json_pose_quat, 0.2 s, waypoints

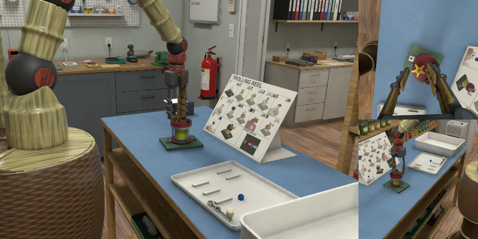R 613 191 143, 0 0 -100, 99 15 0, 50. Camera -143 -969 553, 53 79 -30, 84 -55 2
{"arm": {"position": [0.613, 0.191, 0.143], "rotation": [0.001, -0.653, -0.757, 0.000], "gripper": 0.050}}

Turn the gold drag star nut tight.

{"arm": {"position": [0.612, 0.191, 0.143], "rotation": [0.002, -0.455, -0.891, 0.001]}}
